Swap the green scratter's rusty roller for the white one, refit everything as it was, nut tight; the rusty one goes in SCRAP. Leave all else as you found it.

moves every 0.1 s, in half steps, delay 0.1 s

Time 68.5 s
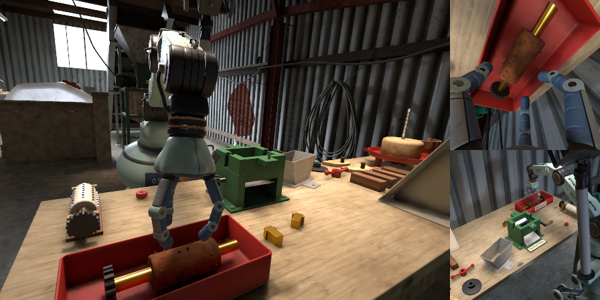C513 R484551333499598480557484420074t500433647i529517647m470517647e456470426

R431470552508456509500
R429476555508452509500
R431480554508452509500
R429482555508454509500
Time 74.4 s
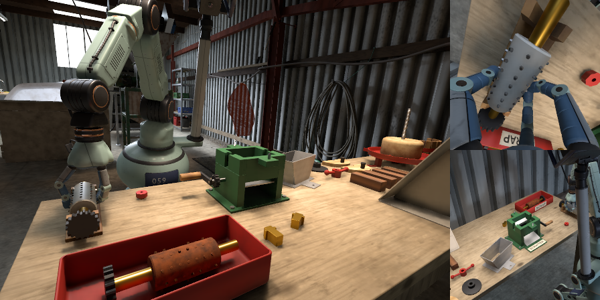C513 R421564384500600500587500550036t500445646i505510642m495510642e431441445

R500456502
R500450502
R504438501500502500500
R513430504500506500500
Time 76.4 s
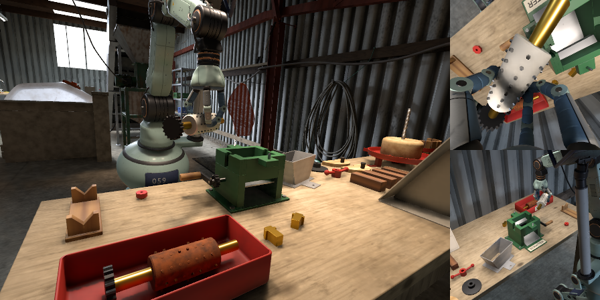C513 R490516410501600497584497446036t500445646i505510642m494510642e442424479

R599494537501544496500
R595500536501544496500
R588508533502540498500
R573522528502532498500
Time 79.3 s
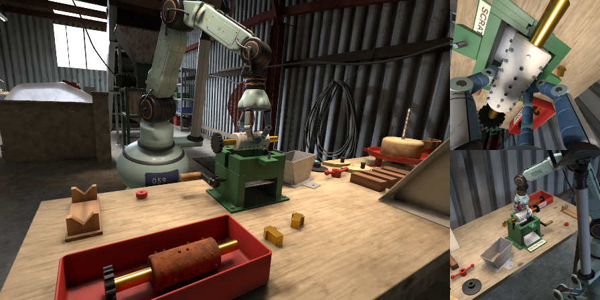C513 R521530422502600491549491414036t500445646i505510642m494510642e456430473

R498506502
R500506502
R500506500
R500508500
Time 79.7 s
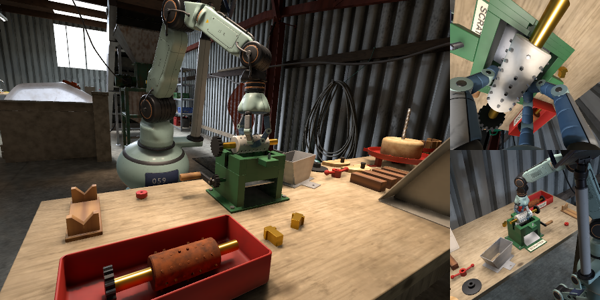C513 R521532422502600491549491413036t500445646i505510642m494510642e457430472

R498506500
R498506502
R500506500
R500508500
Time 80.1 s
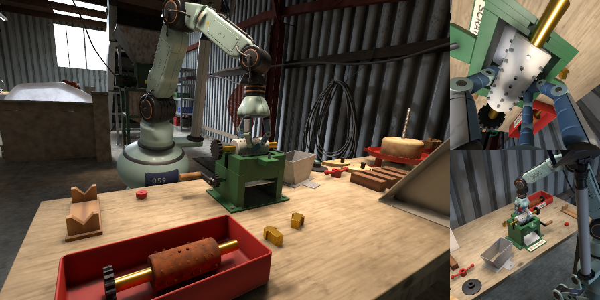C513 R521535422502600491549491413036t500445646i505510642m494510642e458431472

R500506500
R498506502
R498506502
R500506500
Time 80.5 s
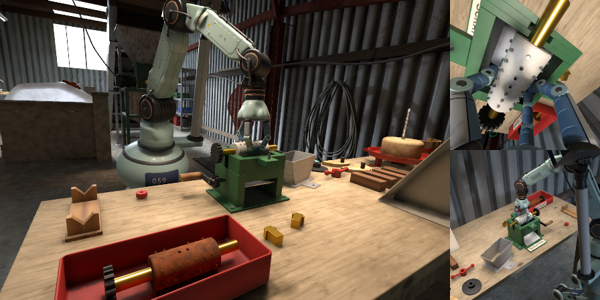C513 R521537422502600491549491414036t500445646i505510642m494510642e458432471

R500506500
R500508500
R498508500
R498508502
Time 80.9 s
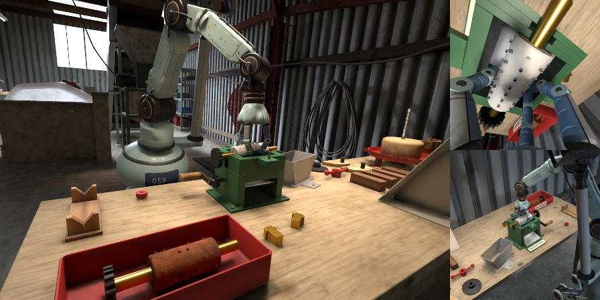C513 R521540422502600492549491413036t500445646i504510642m494510642e459432470

R498506502
R500506502
R500506500
R498506500
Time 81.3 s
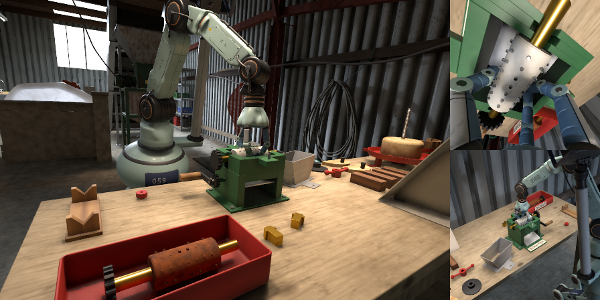C513 R521542422502600492549492413036t500445646i504510642m494510642e460433470

R498506500
R498508502
R500508502
R500508502
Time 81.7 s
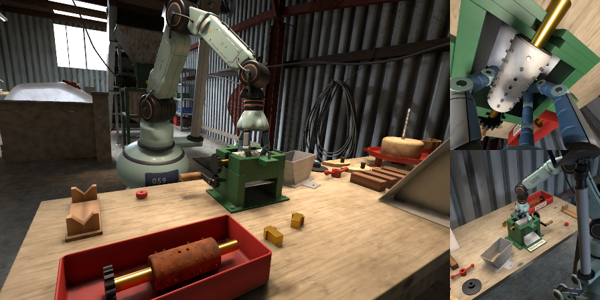C513 R521545422502600491549491413036t500445646i504510642m494510642e461434469

R498506500
R498506500
R498506502
R498504502
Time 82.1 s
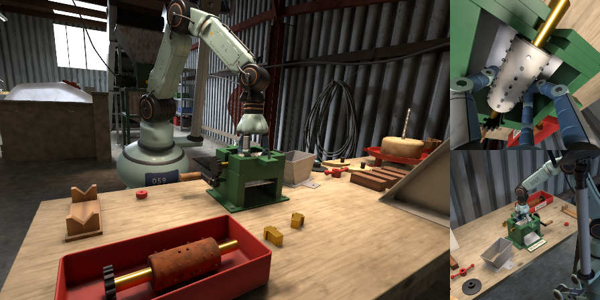C513 R521547422502600492549492413036t500445646i504510642m494510642e462434468

hold
R500496502
hold
hold
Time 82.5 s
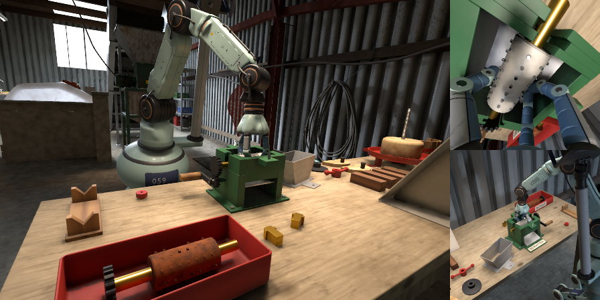C513 R521547422502600492550492413036t500445646i504510642m494510642e462435468

R498496500
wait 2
R498496502t500501500i493493492m508492491
Rt500495500i510506499m490506499
Rt500494500
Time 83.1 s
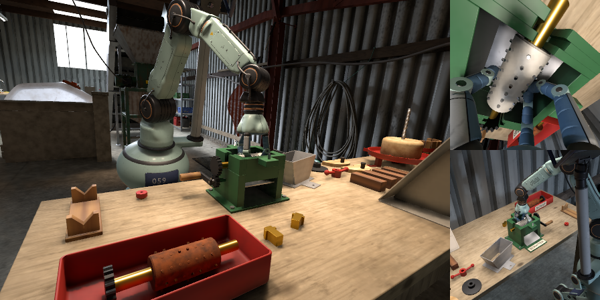C513 R521547422502600492549492413038t500443646i505510642m494510642e462434468

Ri511507499m490506498
Rt500498499i513508501m490507498
Ri515511502m489509499
hold
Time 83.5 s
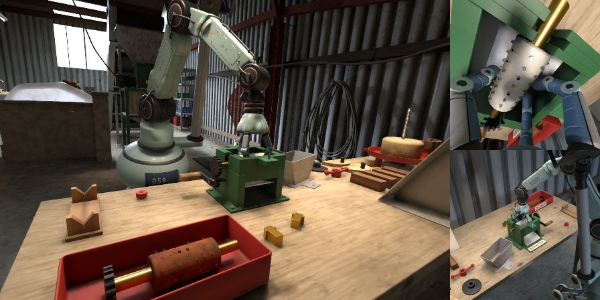C513 R521547422502600492549492413050t500444647i517515640m484514638e462434468

Rt500498499i495502503m504501504
Rt500495499i486500502m513499502
Rt500493499i485503502m514501502
Rt500492499i484503500m515502501
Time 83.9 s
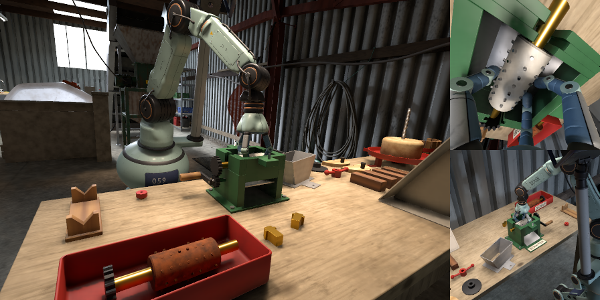C513 R521547422502600492550492414048t500444647i514516644m487514641e462434468

Ri489504499m508503502
R498502500498500498500t500494499i497502499m502502501
R498488500t500499500i501501499m498500499
R498470502i504500499m496500498
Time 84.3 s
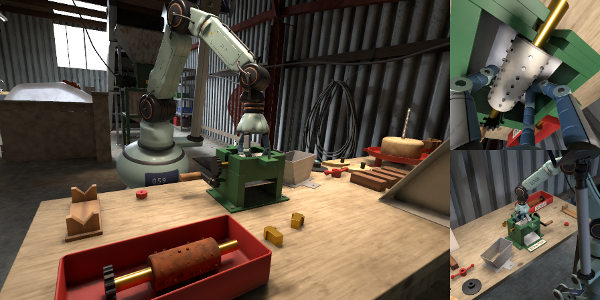C513 R521546422502600492550492414045t500442647i507516644m494515643e462434468

R500456502t500498500i506501500m495501499
R502452500t500493500i521507502m479508502
R505448493500504500500t500496500i530510503m471511504
R509446486502512500500t500502500i526508502m473509504
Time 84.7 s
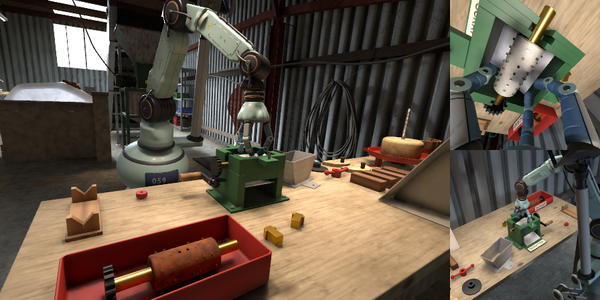C513 R521537422503600491549491413061t500437647i519519645m482518643e459432471

R520448467504526499500t500507500i517504501m482505502
R533456449504538499500t500509500i508501500m491501501
R542474437504546497500t500509500i504500500m495500500
R546490432505550497500t500508500
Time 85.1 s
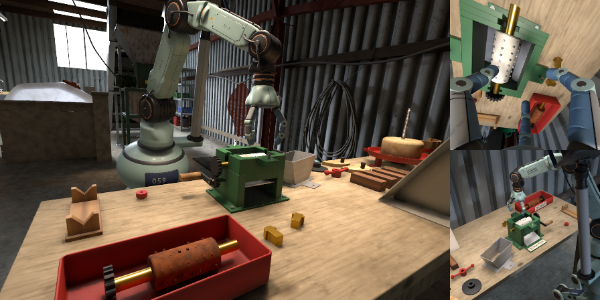C513 R527526414501600493529493404085t500444647i541525647m459525647e460433469

R545506430505554497500
R545520428504554499500t500502500
R546534432504552499500
R544546436504548497500
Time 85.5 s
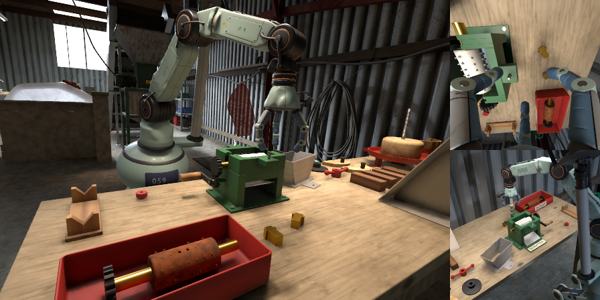C513 R537528399500600497489497401082t500450647i542525647m457525646e472445458

R539562439502546498500
R534574446502540500500
R528586458502532500500
R522594467502524500500
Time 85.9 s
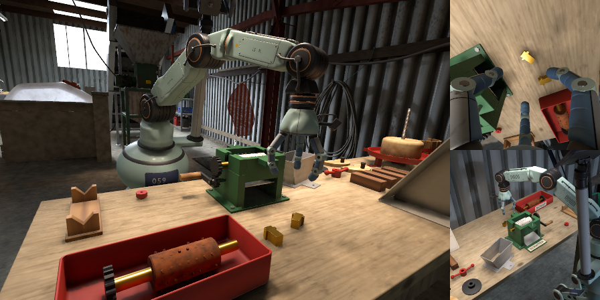C513 R545543386499600500457500410083t500450647i542525647m457525646e482464446

R513584481500514498500
R505566493
R500544498
R500528500500500500500
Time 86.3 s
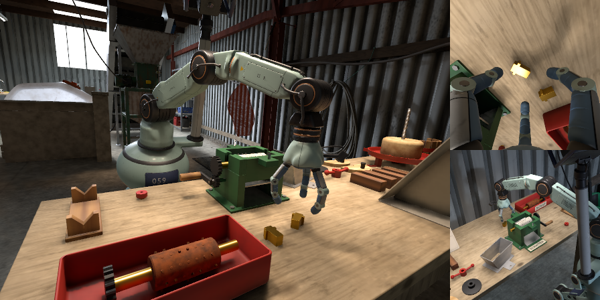C513 R547559383500600500449500414083t500450647i542525647m457525646e486477441

R502512500
R500504500
hold
R500500500
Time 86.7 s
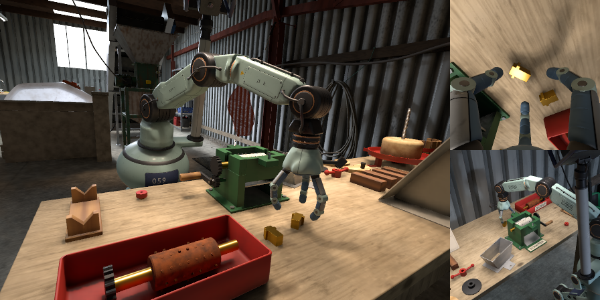C513 R547562383500600500449500414083t500450647i542525647m457525646e487479441

hold
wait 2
R504516507
R507530515500498500500
R506538511
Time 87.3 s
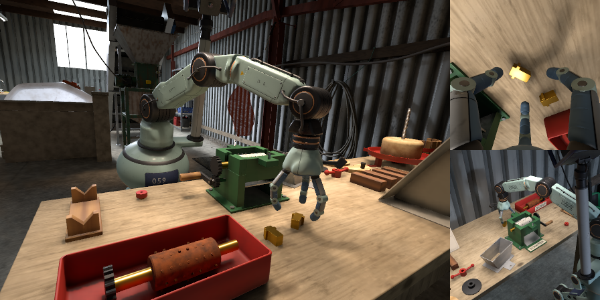C513 R548563383500600500449500414083t500450647i542525647m457525646e487479441

R501538504500498500500
R500530500
R500520500
R500510500
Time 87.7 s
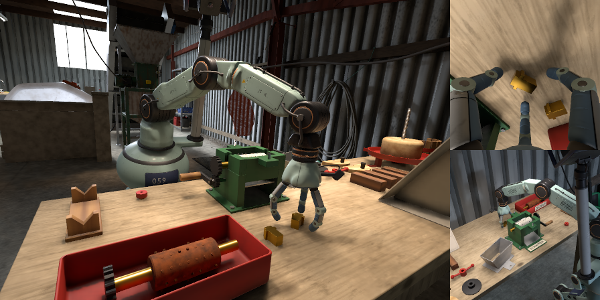C513 R548571385500600500450500413083t500450647i542525647m457525646e488481441

hold
hold
hold
Rt500483500i483490500m517490500
Rt500484501i489494504m510494504
